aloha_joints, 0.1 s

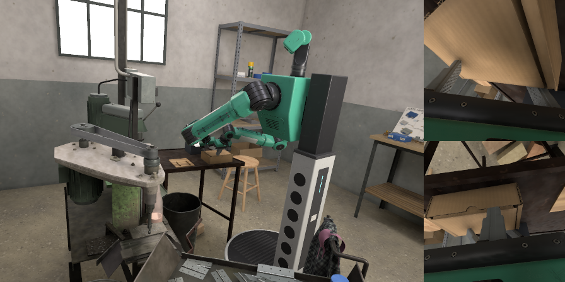R joints 33 4 -68 95 3 -97 75, 521 66 273, 49 -9 -87, 15 99 -2, 0. L joints 48 24 -69 75 79 -52 -9, 639 18 244, 10 -60 -80, 72 59 -36, 104. Torso joints 652. Base. Camera -765 1164 836, 75 -60 -27, -60 -79 9
[0.843, 0.417, -1.207, 1.302, 1.377, -0.910, -0.157, 0.95, 0.573, 0.070, -1.186, 1.661, 0.046, -1.697, 1.308, 0.00, 0.652, 0.000, 0.000, 0.000]

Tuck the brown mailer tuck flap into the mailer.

[0.822, 0.428, -1.211, 1.324, 1.326, -0.849, -0.154, 0.94, 0.563, 0.066, -1.191, 1.704, 0.036, -1.740, 1.314, 0.00, 0.651, 0.000, 0.000, 0.000]
